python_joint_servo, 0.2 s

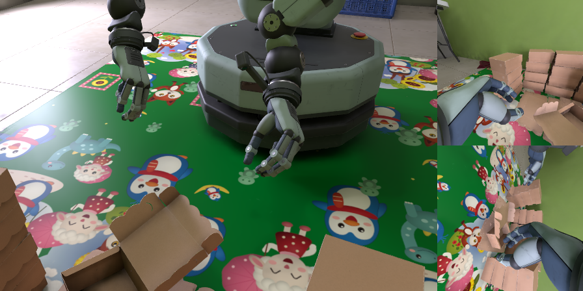R joints 139 6 -10 118 -24 15 -75, 521 -224 247, 34 -30 -89, 57 82 -6, 22, tips 13 22 105, 20 56 105, 5 57 105, -8 34 55. L joints 110 -1 45 100 63 44 81, 592 51 236, 61 -42 -67, -62 -78 -7, 22, tips 13 -22 104, 19 -57 105, 5 -56 105, -9 -34 55. Torso joints 38. Camera 1069 148 590, -79 -27 -55, -32 95 0
right.servo_j([2.427, 0.110, -0.178, 2.060, -0.425, 0.263, -1.308])
right.gripper.move(0.022)
right.move_thumb(0.013, 0.022, 0.105)
right.move_index(0.020, 0.056, 0.105)
right.move_middle(0.005, 0.057, 0.105)
right.move_ring(-0.008, 0.034, 0.055)
left.servo_j([1.928, -0.011, 0.783, 1.742, 1.098, 0.771, 1.415])
left.gripper.move(0.022)
left.move_thumb(0.013, -0.022, 0.104)
left.move_index(0.019, -0.057, 0.105)
left.move_middle(0.005, -0.056, 0.105)
left.move_ring(-0.009, -0.034, 0.055)
torso.move(0.038)

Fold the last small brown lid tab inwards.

left.servo_j([1.937, -0.009, 0.791, 1.758, 1.117, 0.767, 1.431])
left.move_thumb(0.012, -0.022, 0.104)
left.move_index(0.019, -0.056, 0.105)
